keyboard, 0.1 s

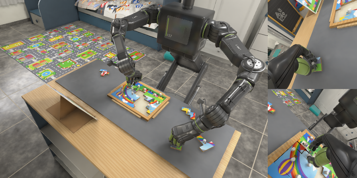R 3 666 822, -1 100 -2, 44 2 90, 23, tips 15 28 124, 24 65 125, 7 65 125, -10 40 66, -21 39 59. L 213 696 459, -1 100 0, 100 1 3, 5, tips 15 -36 124, 24 -56 125, 6 -56 126, -10 -40 64, -21 -39 57. Base. Camera 732, 2 65 76, 100 -3 0

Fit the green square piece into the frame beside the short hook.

R> a13 r1 w13 q4 L> a1 r10 w1 x5
